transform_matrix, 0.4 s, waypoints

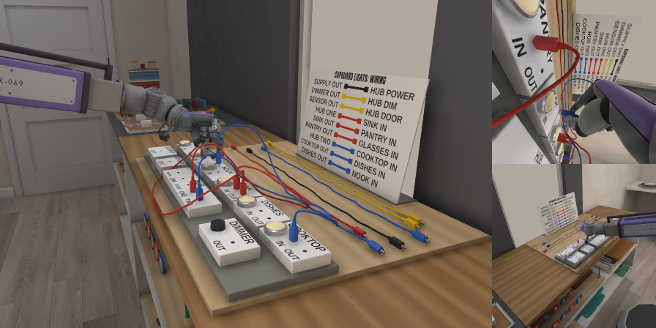R 670 -110 939, -9 -81 -57, 98 -17 9, 0, tips 15 40 122, 16 62 122, 7 32 70, -8 29 64, -17 31 56. Base. Camera 224 -963 1212, 51 81 -30, 84 -54 -1
matrix: 0.170 0.981 -0.094 0.670 0.554 -0.174 -0.814 -0.110 -0.815 0.086 -0.573 0.939; gripper: 0.000; thumb: 0.015 0.040 0.122; index: 0.016 0.062 0.122; middle: 0.007 0.032 0.070; ring: -0.008 0.029 0.064; little: -0.017 0.031 0.056
base: 0.000 0.000 0.000

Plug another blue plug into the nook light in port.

matrix: 0.169 0.981 -0.093 0.670 0.559 -0.173 -0.811 -0.110 -0.812 0.085 -0.577 0.935; gripper: 0.001; thumb: 0.017 0.046 0.120; index: 0.017 0.057 0.121; middle: 0.007 0.032 0.071; ring: -0.008 0.029 0.063; little: -0.016 0.031 0.057
